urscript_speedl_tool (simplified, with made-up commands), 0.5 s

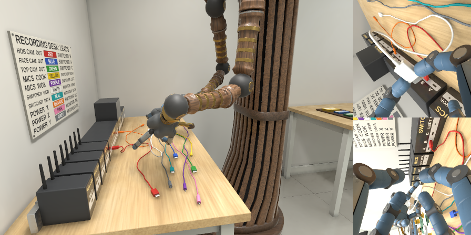R -63 260 1173, -77 15 -62, 53 69 -49, 38, tips 0 -29 179, 29 0 179, 0 28 179, -28 0 179. L -98 293 887, -33 56 76, 59 75 -30, 16, tips 0 18 162, 116 0 177, -1 -18 162, -115 0 177. Base. Camera 436, -1 25 97, 100 3 0

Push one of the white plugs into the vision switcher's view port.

right: speedl(in_tool([0.000, 0.000, 0.000, 0.00, 0.00, 0.00]), a=5)
right: rq_move(205)
right: set_thumb([0.000, 0.000, 0.000])
right: set_index([0.000, 0.000, 0.000])
right: set_middle([0.000, 0.000, 0.000])
right: set_ring([0.000, 0.000, 0.000])
left: speedl(in_tool([0.096, -0.114, 0.179, 0.43, 0.44, 0.34]), a=5)
left: rq_move(254)
left: set_thumb([0.000, 0.000, 0.000])
left: set_index([0.000, 0.000, 0.000])
left: set_middle([0.000, 0.000, 0.000])
left: set_ring([0.000, 0.000, 0.000])
set_base([0.000, 0.000, 0.000])
